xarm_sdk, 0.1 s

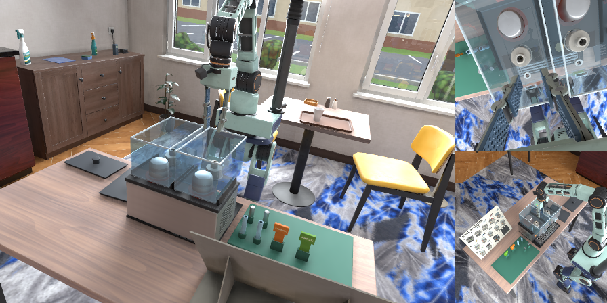R 503 52 353, 0 0 -100, 0 -100 0, 35. Base. Camera 1327 389 691, -85 -29 -44, -37 92 11
arm.set_servo_cartesian([502.9, 52.2, 353.1, 179.7, 0.0, -0.2])
arm.set_gripper_position(215)
base.move(0.0, 0.0, 0.0)

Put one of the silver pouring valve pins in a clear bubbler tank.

arm.set_servo_cartesian([497.2, 106.6, 352.1, 180.0, 0.1, -0.1])
base.move(0.1, -0.1, 0.0)
